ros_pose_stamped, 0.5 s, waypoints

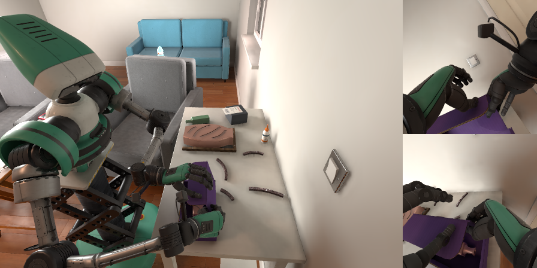R 556 -215 160, -7 80 -60, 100 4 -6, 2, tips 12 38 123, 20 53 123, 3 58 124, -13 62 122, -28 56 109. L 533 -205 236, 81 -15 -56, -58 -4 -82, 43, tips 16 -20 124, 21 -78 125, 4 -78 125, -13 -78 122, -27 -80 110. Base. Camera 567 -642 803, -7 79 -61, 100 7 -2
right_pose: {position: {x: 0.5564, y: -0.2154, z: 0.1598}, orientation: {x: -0.630, y: -0.636, z: -0.289, w: 0.339}}
right_gripper: {position: 0.0022}
right_thumb: {thumb_x: 0.0118, thumb_y: 0.0384, thumb_z: 0.1229}
right_index: {index_x: 0.0205, index_y: 0.0530, index_z: 0.1234}
right_middle: {middle_x: 0.0035, middle_y: 0.0582, middle_z: 0.1244}
right_ring: {ring_x: -0.0133, ring_y: 0.0617, ring_z: 0.1224}
right_little: {little_x: -0.0280, little_y: 0.0558, little_z: 0.1093}
left_pose: {position: {x: 0.5326, y: -0.2051, z: 0.2365}, orientation: {x: -0.615, y: 0.636, z: -0.378, w: 0.273}}
left_gripper: {position: 0.0426}
left_thumb: {thumb_x: 0.0157, thumb_y: -0.0202, thumb_z: 0.1237}
left_index: {index_x: 0.0213, index_y: -0.0778, index_z: 0.1251}
left_middle: {middle_x: 0.0043, middle_y: -0.0777, middle_z: 0.1255}
left_ring: {ring_x: -0.0128, ring_y: -0.0778, ring_z: 0.1218}
left_little: {little_x: -0.0273, little_y: -0.0799, little_z: 0.1095}
base: {forward: 0.0000, left: 0.0000, turn_left: 0.000}

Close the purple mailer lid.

right_pose: {position: {x: 0.5563, y: -0.2158, z: 0.1624}, orientation: {x: -0.632, y: -0.634, z: -0.288, w: 0.341}}
right_gripper: {position: 0.0000}
right_thumb: {thumb_x: 0.0227, thumb_y: 0.0674, thumb_z: 0.1089}
right_index: {index_x: 0.0207, index_y: 0.0449, index_z: 0.1202}
right_middle: {middle_x: 0.0041, middle_y: 0.0492, middle_z: 0.1203}
right_ring: {ring_x: -0.0118, ring_y: 0.0540, ring_z: 0.1203}
left_pose: {position: {x: 0.5332, y: -0.2040, z: 0.2474}, orientation: {x: -0.615, y: 0.636, z: -0.377, w: 0.274}}
left_gripper: {position: 0.0611}
left_thumb: {thumb_x: 0.0127, thumb_y: -0.0018, thumb_z: 0.1249}
left_index: {index_x: 0.0213, index_y: -0.0779, index_z: 0.1253}
left_middle: {middle_x: 0.0040, middle_y: -0.0786, middle_z: 0.1251}
left_little: {little_x: -0.0273, little_y: -0.0801, little_z: 0.1095}
base: {forward: 0.0001, left: 0.0000, turn_left: 0.000}
